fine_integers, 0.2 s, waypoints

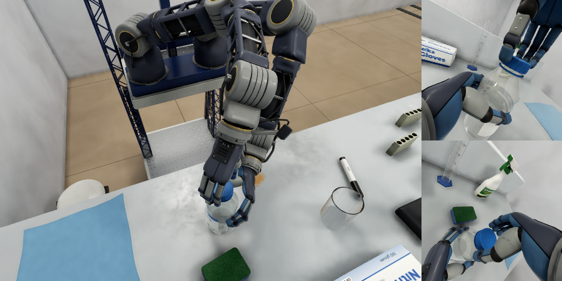R 834 -76 174, -1 0 -100, 60 -80 -1, 58, tips 13 4 105, 17 75 106, 4 75 106, -10 73 103. L 832 -82 85, 15 -95 -26, -99 -15 1, 67, tips 11 0 104, 17 -79 105, 3 -80 105, -10 -80 102. Camera 1072 -185 619, -63 22 -75, 36 93 -3
83431,-7614,17377,-29769,-9855,93,5814,1279,427,10464,1744,7467,10560,355,7535,10555,-1047,7339,10258,83191,-8161,8507,15345,-13067,11633,6742,1138,20,10426,1745,-7939,10512,288,-8024,10526,-1034,-7985,10226

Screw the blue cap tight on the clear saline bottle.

83359,-7705,17372,-27275,-15630,40,5613,1279,526,10464,1745,7359,10568,355,7335,10555,-1044,7443,10248,83227,-8108,8480,15349,-13074,11657,5243,1041,-3720,9949,1735,-5495,10422,329,-6796,10456,-980,-7275,10208
